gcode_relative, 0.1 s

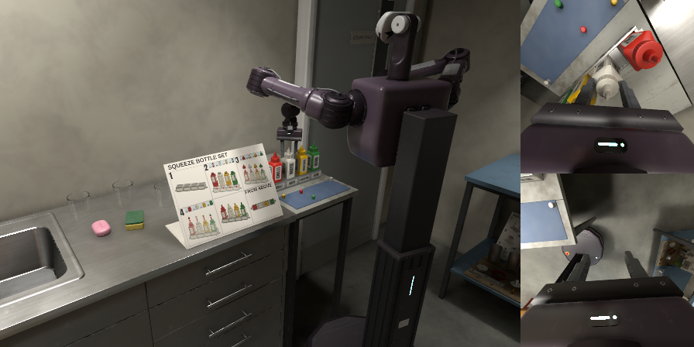R 402 -240 207, 0 0 -100, 26 -97 0, 64. L 500 166 154, -1 0 -100, 52 85 0, 47. Base. Camera -947 912 751, 85 -36 -39, -38 -92 1

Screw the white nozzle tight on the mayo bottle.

T2 G91 G1 X0.2 Y-0.3 Z-0.3 A0.0 B0.0 C-0.1 S27.7
